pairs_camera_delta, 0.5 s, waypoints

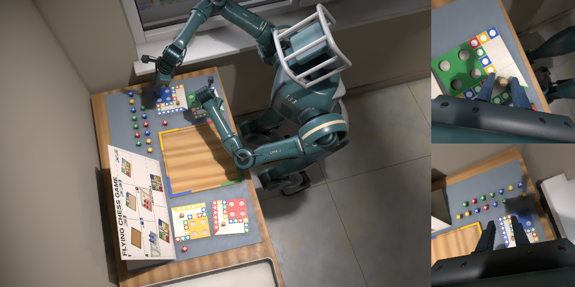R -247 -243 1599, -43 40 81, -11 -91 39, 32. L -12 -179 1761, 16 7 98, 92 36 -18, 32. Base. Camera 1576, -2 -40 -92

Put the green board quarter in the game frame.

R: position x=+0 y=+0 z=+0 | L: position x=+0 y=+0 z=+0 grip=-32 | base forward=+0 left=+0 turn_left=+0.0
